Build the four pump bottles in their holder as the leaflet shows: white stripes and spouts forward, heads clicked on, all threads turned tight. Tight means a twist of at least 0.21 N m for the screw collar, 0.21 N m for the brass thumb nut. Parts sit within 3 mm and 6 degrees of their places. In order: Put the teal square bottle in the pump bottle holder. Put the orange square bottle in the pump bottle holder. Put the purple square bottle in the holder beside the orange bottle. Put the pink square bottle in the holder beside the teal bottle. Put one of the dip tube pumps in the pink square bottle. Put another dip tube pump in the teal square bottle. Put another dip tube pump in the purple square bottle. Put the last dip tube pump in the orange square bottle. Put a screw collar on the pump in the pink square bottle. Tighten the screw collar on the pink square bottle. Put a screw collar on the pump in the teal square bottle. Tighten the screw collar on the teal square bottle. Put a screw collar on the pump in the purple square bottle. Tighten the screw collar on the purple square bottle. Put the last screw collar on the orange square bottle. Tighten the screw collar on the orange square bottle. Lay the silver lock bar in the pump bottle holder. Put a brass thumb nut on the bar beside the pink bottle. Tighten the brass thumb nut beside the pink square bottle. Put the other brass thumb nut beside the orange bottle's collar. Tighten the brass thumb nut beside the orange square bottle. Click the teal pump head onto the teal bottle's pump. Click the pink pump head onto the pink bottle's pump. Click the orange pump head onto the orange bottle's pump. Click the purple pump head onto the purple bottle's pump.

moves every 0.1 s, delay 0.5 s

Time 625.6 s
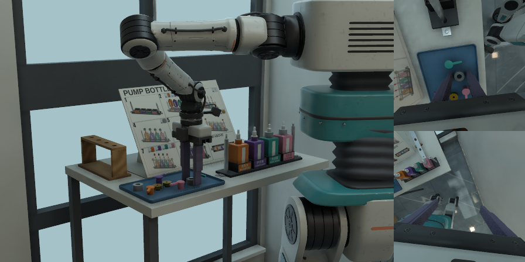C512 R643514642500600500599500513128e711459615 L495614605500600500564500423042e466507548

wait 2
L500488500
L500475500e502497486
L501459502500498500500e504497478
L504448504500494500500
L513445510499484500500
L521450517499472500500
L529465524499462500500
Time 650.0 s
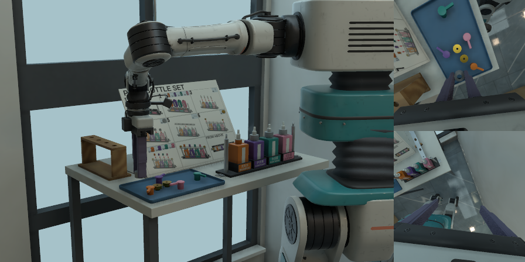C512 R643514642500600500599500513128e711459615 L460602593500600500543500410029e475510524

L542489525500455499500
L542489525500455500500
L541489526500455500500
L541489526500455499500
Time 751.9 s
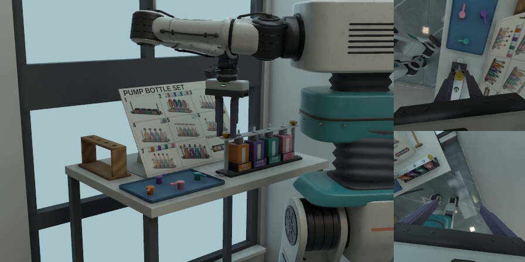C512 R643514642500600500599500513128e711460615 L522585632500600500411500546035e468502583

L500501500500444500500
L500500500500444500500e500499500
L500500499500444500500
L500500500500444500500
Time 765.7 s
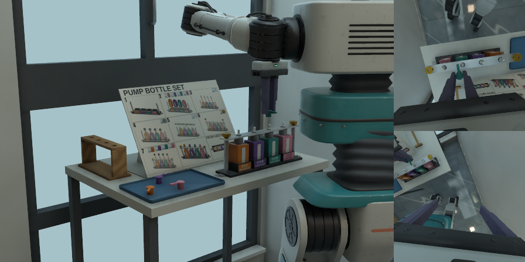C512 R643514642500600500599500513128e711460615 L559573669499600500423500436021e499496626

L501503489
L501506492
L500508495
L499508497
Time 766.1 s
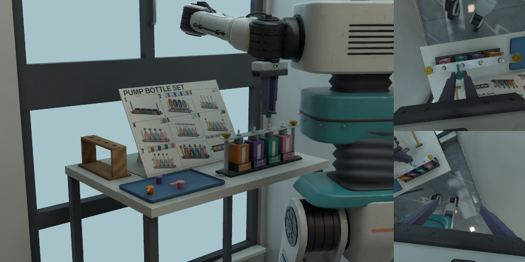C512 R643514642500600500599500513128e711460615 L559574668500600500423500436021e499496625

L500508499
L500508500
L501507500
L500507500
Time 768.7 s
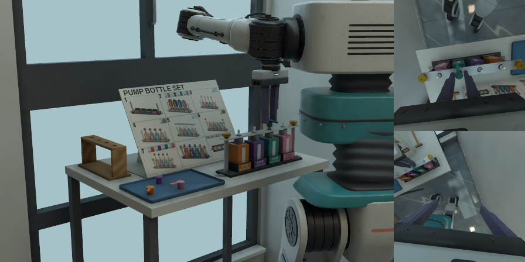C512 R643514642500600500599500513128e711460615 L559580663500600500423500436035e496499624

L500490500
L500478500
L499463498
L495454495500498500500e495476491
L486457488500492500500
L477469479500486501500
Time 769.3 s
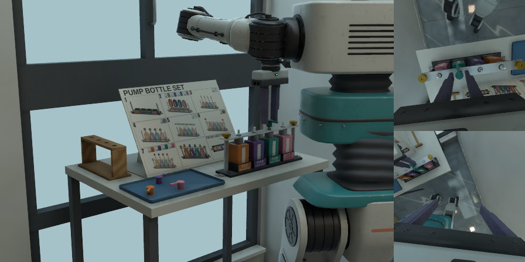C512 R643514642500600500599500513128e711460615 L559580663500600500423500436034e496499624

L468490470499481500500
L462509465499477500500
L460521462499476500500
L461524463499477500500
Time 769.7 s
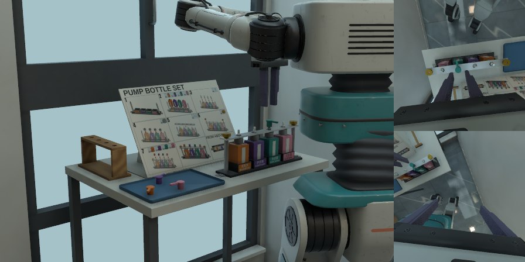C512 R643514642500600500599500513128e711460615 L558563662501600501425501434034e495492621

L462526463499477500500
L462526463499477501500e475515449
L461525463499477501500
L461524464500477500500
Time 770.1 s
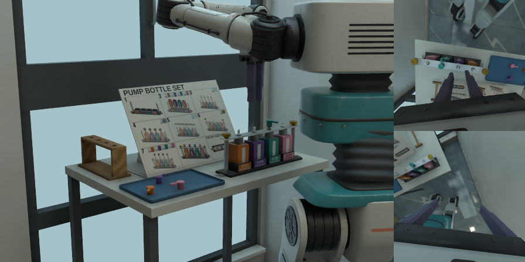C512 R643514642500600500599500513128e711460615 L543561648500600501449501414034e482491608

L461526463499477500500
L462525464499477501500
L462525464499477501500
L461525464500477501500
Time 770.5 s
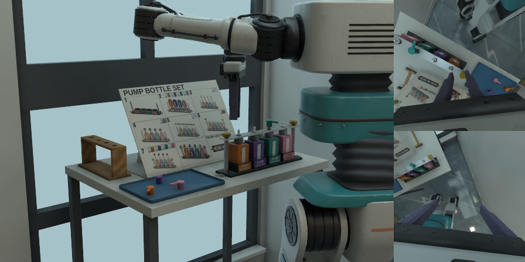C512 R643514642500600500599500513128e711460615 L526572632501600501482501402034e469498587

L462526464500477501500e516513439
L465526466499479500500e519512448
L469526471499482500500
L475526478500485501500
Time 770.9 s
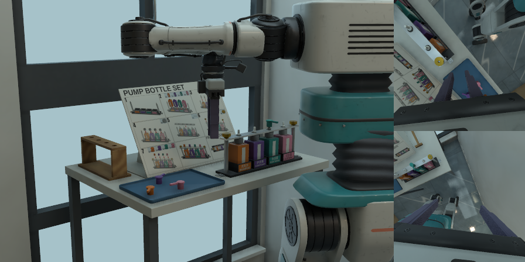C512 R643514642500600500599500513128e711460615 L509583616501600501517500401034e465508558

L484523485500491501500
L493517493500496501500
L497509498
hold
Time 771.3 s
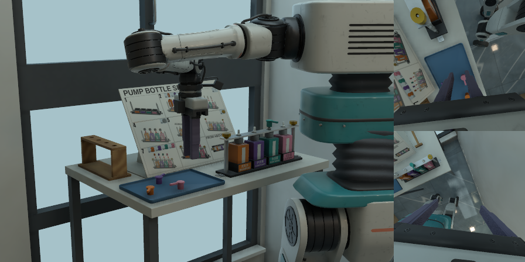C512 R643514642500600500599500513128e711460615 L493595600501600500549500413034e472514531

L500500500500500500500
hold
hold
L500505500
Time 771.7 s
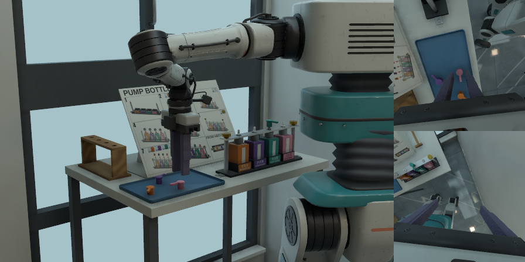C512 R643514642500600500599500513128e711460615 L488604595500600500559500419034e475514524

L500511499500501500500
L500514500
L500514501500501500500
L500512500
L500510500e496495507
L500505500e497495506
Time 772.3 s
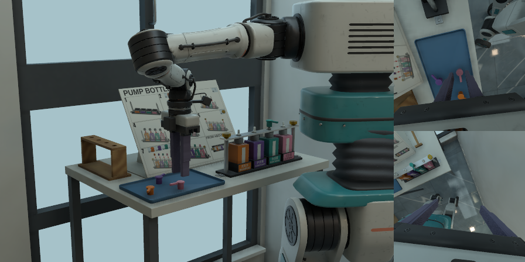C512 R643514642500600500599500513128e711460615 L487605595500600500559500419034e475514524

L500501500
hold
L501500500500500500465
hold
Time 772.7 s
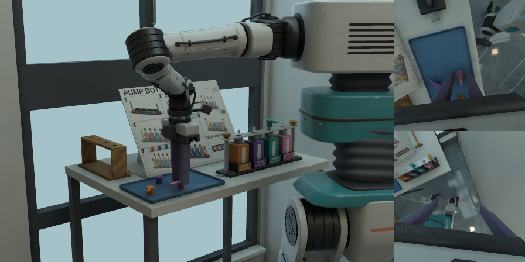C512 R643514642500600500599500513128e711460615 L487611595500600500558500418034e473513527

L500500500
hold
hold
hold
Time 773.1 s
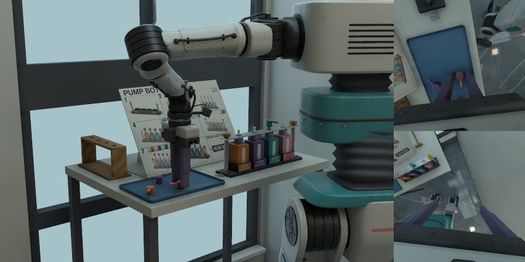C512 R643514642500600500599500513128e711460615 L487612595500600500558500418034e473512528

hold
hold
L500489500
L500476501
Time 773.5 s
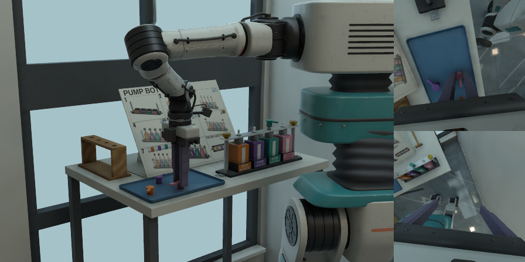C512 R643514642500600500599500513128e711460615 L487612595500600500558500418021e473512528

L502460502500499500500
L505449505500497500500e506503490
L513447512499493500500e498507504
L523451521499488500500
L532464532499483500500
L540478539499479500500
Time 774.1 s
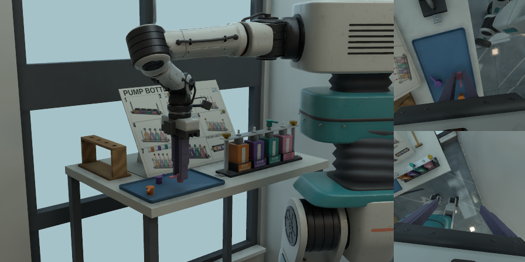C512 R643514642500600500599500513128e711460615 L487607595500600500558500418021e474512526

L544487542500477499500
L545492543501476499500
L546494543501475499500
L546495542500475500500
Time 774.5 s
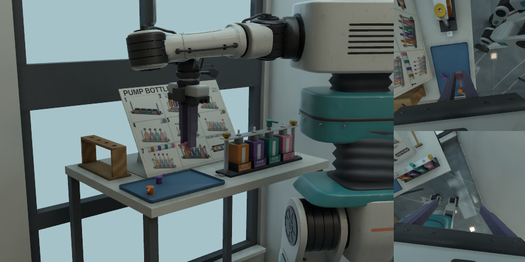C512 R643514642500600500599500513128e711460615 L495583602500600501569501427021e473513527

L546494542501475500500e515485572
L548494541501475499500e523484567
L548494540501475499500
L548494539501474500500
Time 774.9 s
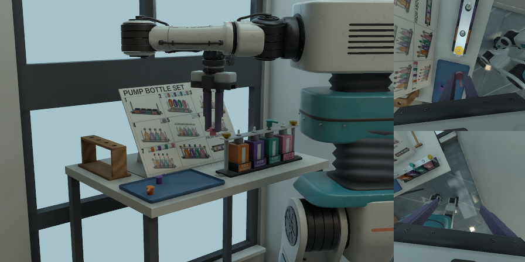C512 R643514642500600500599500513128e711460615 L514577620500600500590500455021e465507559

L549494539501474500500
L550494538501474499500
L550494537501474499500
L549494536501474500500
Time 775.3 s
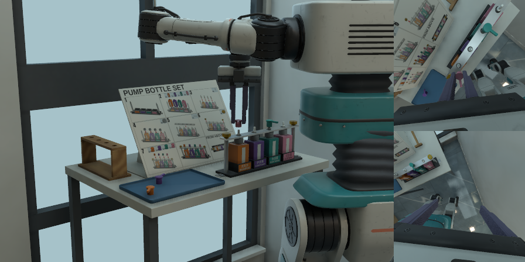C512 R643514642500600500599500513128e711460615 L534575638500600499600500492021e471501592

L544496533501476500500e544493529
L537500528502480500500
L525504520502487500500
L513508511501492499500
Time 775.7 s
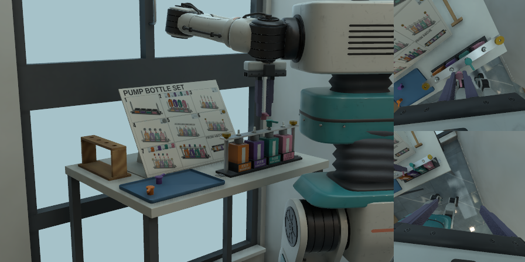C512 R643514642500600500599500513128e711460615 L556572655500600499595500531021e488498617

L505506505
L501503502
hold
hold
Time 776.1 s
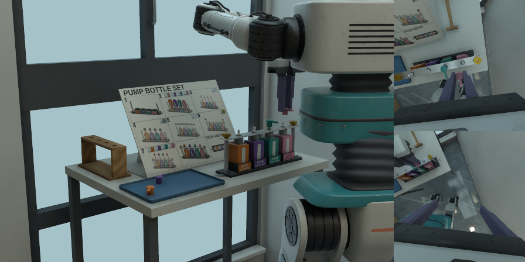C512 R643514642500600500599500513128e711460615 L574571668499600499580501560021e508496631

L496500504
L493501508500501500500
L492503509500502500500
L493504509
L495506507
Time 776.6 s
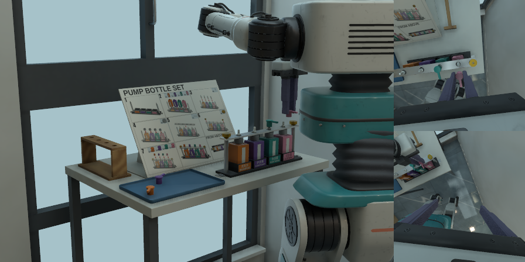C512 R643514642500600500599500513128e711460615 L576573670500600500577500564021e512497633

L497508504
L499508501
L500508500500501500500
L501508500
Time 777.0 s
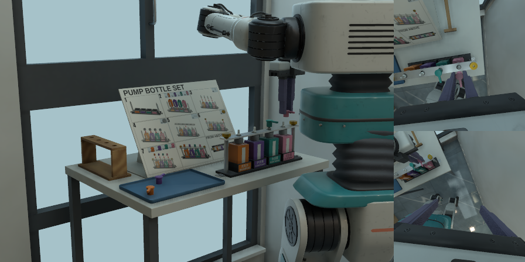C512 R643514642500600500599500513128e711460615 L574574672500600500578500563021e511498632

L500507500
L500507500
L500507500
L500508500
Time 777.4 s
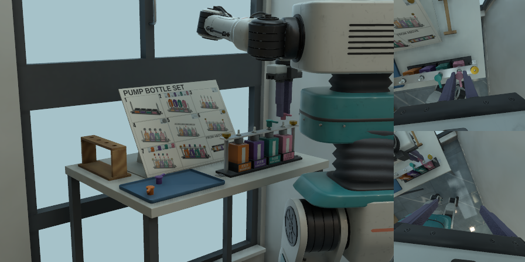C512 R643514642500600500599500513128e711460615 L572576675500600500578500562021e511499633

L500510500
L499511500
L500509501
L500505501
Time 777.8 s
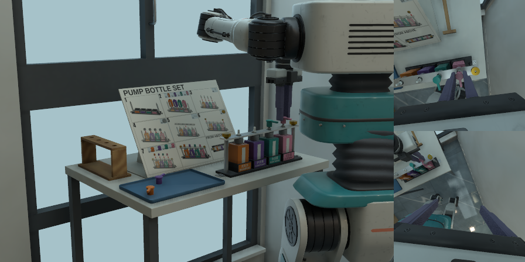C512 R643514642500600500599500513128e711460615 L573580675500600500579500561021e511501633

L500501501
L500498501
L500496500
L500496500
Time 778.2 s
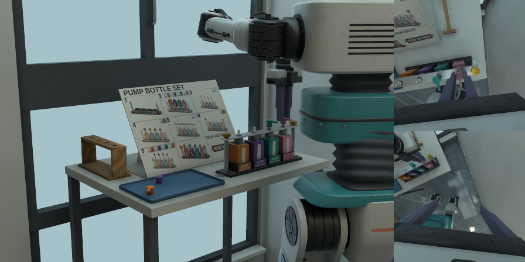C512 R643514642500600500599500513128e711460615 L573580675500600500579500561021e511501633

hold
hold
L500499500
L500501500500500500513
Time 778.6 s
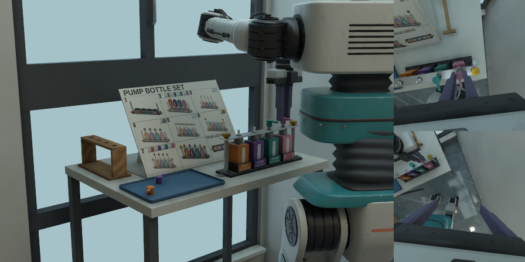C512 R643514643500600500599500513128e711460615 L573580675500600500579500561021e511501633

L500502500
hold
hold
hold
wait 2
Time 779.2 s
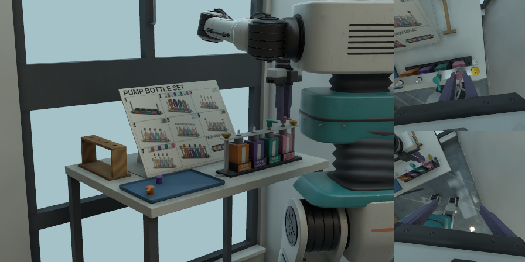C512 R643514642500600500599500513128e711460615 L573580675500600500579500562021e511501633

L500489500
L499476500
L497461498
L493452494500501500500
L482456484500504500500
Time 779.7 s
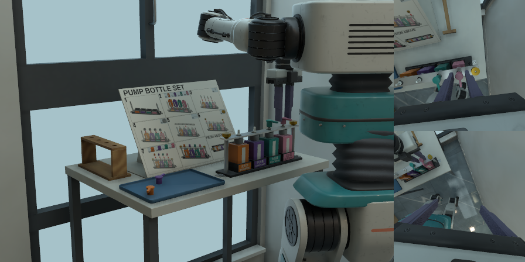C512 R643514642500600500599500513128e711460615 L573580675500600500579500562034e511501633

L470469474500506500500
L460490467499508500500
L456508463499509500500
L455518461499509501500
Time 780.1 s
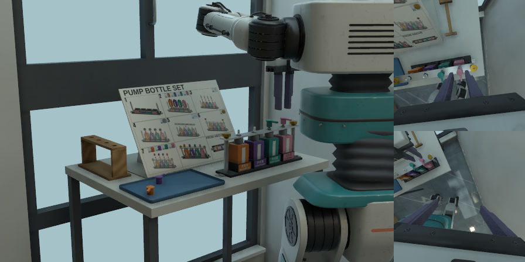C512 R643514643500600500599500513128e711460615 L572567674500600500579500561034e510496632

L455521460499509501500e458512459
L455522460499509500500e463511455
L455522461499509500500
L456522462499509500500
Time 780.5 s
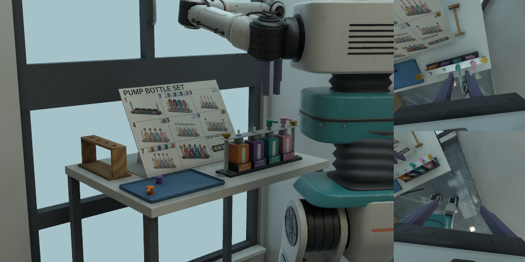C512 R643514642500600500599500513128e711460615 L558557662501600501585499553034e497491623

L456521462499509501500
L456521462499509501500
L456521461499509500500
L456521462499509500500
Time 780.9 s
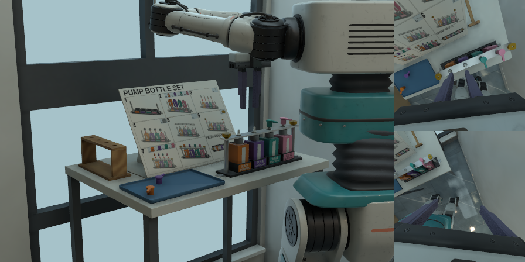C512 R643514642500600500599500513128e711460615 L538566645501600501591499541034e478496604

L456521462499509501500
L456520462499509501500
L456520462500509501500
L456521462500509501500e519508439
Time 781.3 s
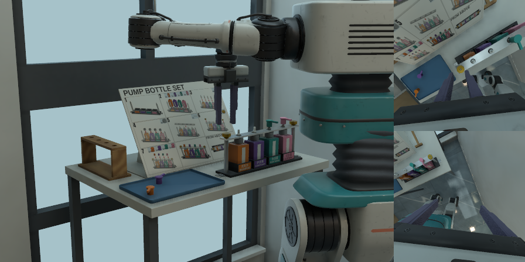C512 R643514642500600500599500513128e711460615 L521574630500600501595499530034e467504578

L456521462499509500500e521505446
L456520463500509500500e523501455
L456520462500509501500e523500462
L461521465500509501500e519498472
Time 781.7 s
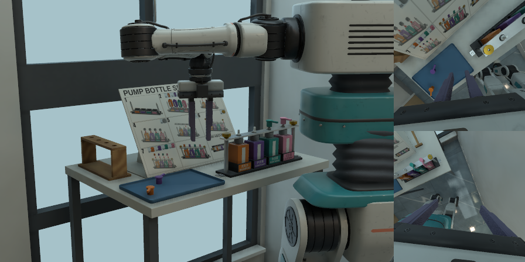C512 R643514642500600500599500513128e711460615 L499585611501600500599499515034e466510547

L467521471500507501500e513497483
L477518481500505501500e507500492
L488514490e503502497
L495508496500501500500
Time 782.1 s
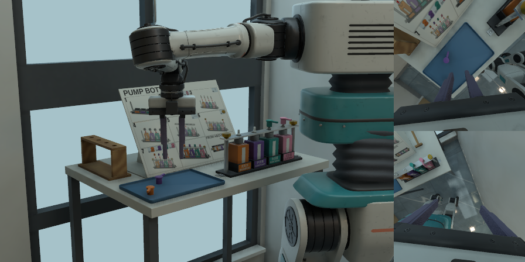C512 R643514642500600500599500513128e711460615 L480594594501600500600499501034e476512523

hold
hold
hold
hold
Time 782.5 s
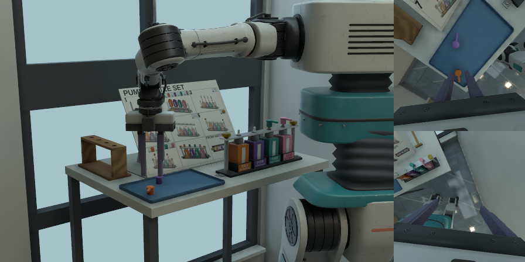C512 R643514642500600500599500513128e711460615 L468602583500600500600500492034e482511513

L500506500
L499512500500501501500
L499514500
L500514500
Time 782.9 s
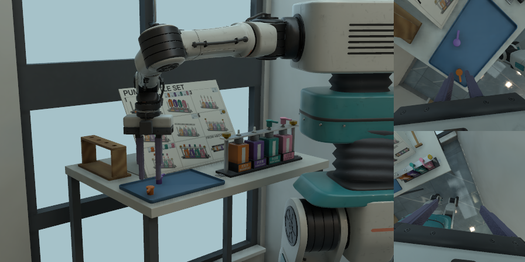C512 R643514642500600500599500513128e711460615 L467604583501600500600500491034e482512513

L500513500
L500510500
L500505500
hold
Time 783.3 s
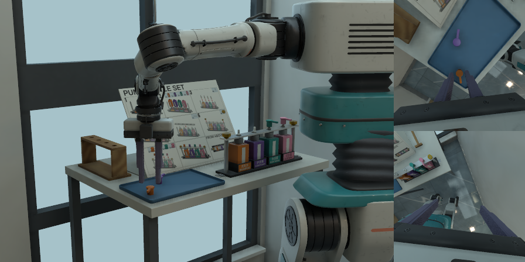C512 R643514642500600500599500513128e711460615 L467607583500600500600500490034e482511514

hold
L500500500500500500465
hold
hold
